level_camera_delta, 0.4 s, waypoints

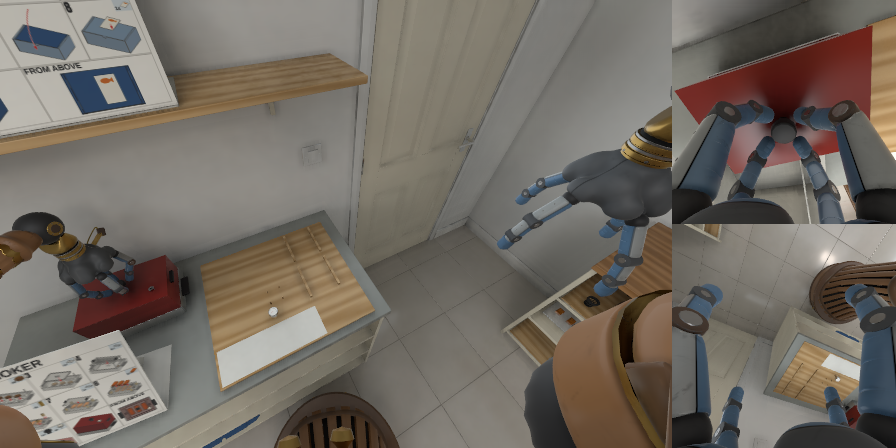R 436 376 300, 0 100 0, -99 0 -12, 195, tips 0 -110 179, 109 0 179, 0 109 179, -109 0 179. L -717 736 386, 1 100 0, 57 0 82, 44, tips 0 32 179, 32 0 179, 0 -32 179, -32 0 179. Base. Camera 905, 0 75 66, 100 0 0

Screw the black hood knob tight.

R500500500500500500500r500500500 L499500500500449501500t500501500i500500500m500500500r500500500 B500500500
